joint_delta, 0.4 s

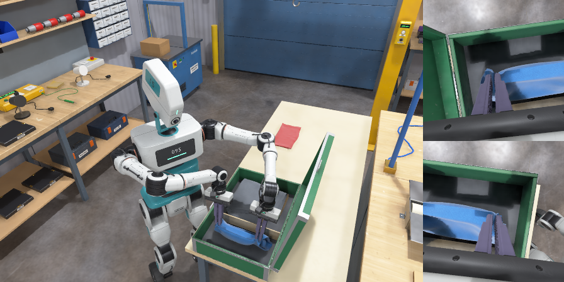R joints 99 -9 -105 87 -90 84 153, 399 77 132, 18 -15 -97, -83 -55 -7, 6. L joints 91 38 -98 76 -79 72 -20, 572 189 131, 7 -23 -97, -83 -55 7, 7. Torso joints 394. Base. Camera 1300 -420 1319, -73 39 -57, 49 87 -4

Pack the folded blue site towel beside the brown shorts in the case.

R480533486511485472489499 L482456496450497499487498 B500500500
